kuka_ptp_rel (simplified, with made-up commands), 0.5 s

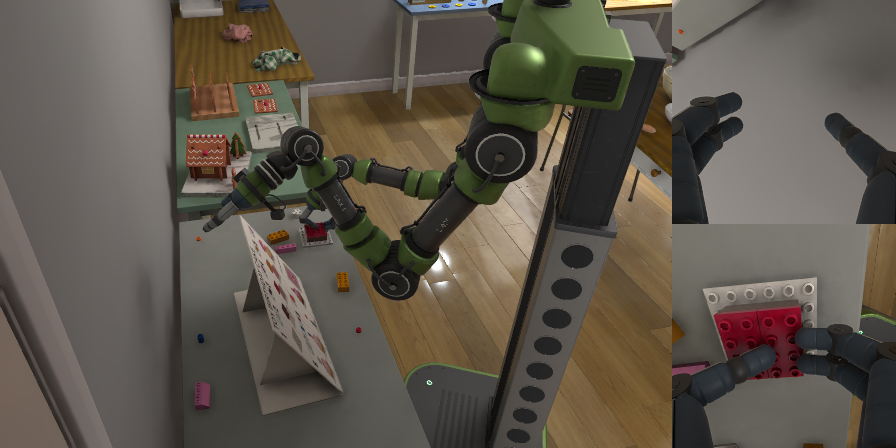R joints 4 5 88 22 -59 143, 563 -218 771, 2 -1 -100, -89 -46 -1, 15, tips 0 -15 127, 12 17 130, -12 17 130. L joints 0 20 129 -40 -97 -102, 618 291 1157, 71 0 -71, 6 100 6, 70, tips 0 44 145, 12 -43 146, -12 -43 146. Torso joints 639. Base. Camera 115 1151 1843, 23 -78 -59, -96 -28 0

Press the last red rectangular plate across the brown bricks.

R: PTP_REL {A1 -0.06, A2 -0.15, A3 0.16, A4 -0.03, A5 0.07, A6 0.05}
R: GRIP(11.6)
R: SET_thumb({thumb_x 0.0, thumb_y -20.7, thumb_z 13.4})
R: SET_index({index_x 0.0, index_y 18.4, index_z 9.7})
R: SET_middle({middle_x 0.0, middle_y 17.4, middle_z 8.8})
L: PTP_REL {A1 0.01, A2 -0.17, A3 0.22, A4 0.01, A5 0.01, A6 0.00}
L: GRIP(70.7)
